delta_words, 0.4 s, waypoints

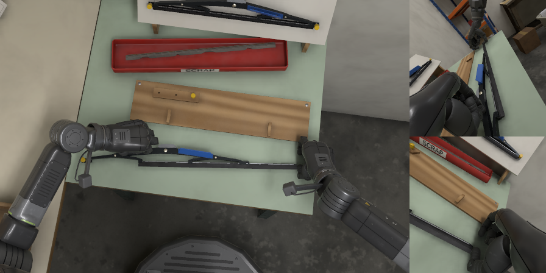R 246 1274 247, -17 98 7, 3 -7 100, 11, tips 17 28 106, 18 66 107, 6 44 74, -9 40 66, -21 39 60. L -137 1249 269, 29 95 4, -95 30 -10, 0, tips 21 -44 80, 19 -40 120, 6 -43 74, -10 -41 66, -23 -38 60. Base. Camera 1272, 0 97 24, 100 0 0

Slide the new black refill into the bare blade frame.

R left 31 tipaway 0 open 1t500500500i500500500m500500499r500500499l501500499 L left 1 down 7 tipnear 1t500499500i498497502m500500500r500500500l500500501 B501500500
